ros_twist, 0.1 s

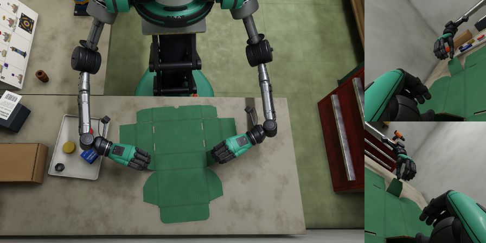R 610 -155 80, 21 57 -80, 27 75 60, 22, tips 14 29 123, 21 66 125, 4 66 125, -12 67 122, -28 69 109. L 607 134 82, 22 -56 -80, -27 75 -60, 18, tips 15 -32 123, 21 -66 126, 4 -66 125, -12 -66 122, -28 -69 109. Base. Camera 831 -53 1111, -33 5 -94, 7 100 3

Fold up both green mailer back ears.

right_twist: {linear: {x: 0.013, y: -0.076, z: -0.013}, angular: {x: -0.43, y: 0.12, z: -0.01}}
right_gripper: {position: 0.009}
right_thumb: {thumb_x: 0.000, thumb_y: 0.000, thumb_z: 0.000}
right_index: {index_x: 0.000, index_y: 0.000, index_z: 0.000}
right_middle: {middle_x: 0.000, middle_y: 0.000, middle_z: 0.000}
right_ring: {ring_x: 0.000, ring_y: 0.000, ring_z: 0.000}
right_little: {little_x: 0.000, little_y: 0.000, little_z: 0.000}
left_twist: {linear: {x: -0.002, y: 0.069, z: -0.023}, angular: {x: 0.49, y: 0.16, z: -0.04}}
left_gripper: {position: 0.010}
left_thumb: {thumb_x: 0.000, thumb_y: 0.000, thumb_z: 0.000}
left_index: {index_x: 0.000, index_y: 0.000, index_z: 0.000}
left_middle: {middle_x: 0.000, middle_y: 0.000, middle_z: 0.000}
left_ring: {ring_x: 0.000, ring_y: 0.000, ring_z: 0.000}
left_little: {little_x: 0.000, little_y: 0.000, little_z: 0.000}
cmd_vel: {linear: {x: 0.000, y: 0.000}, angular: {z: 0.00}}
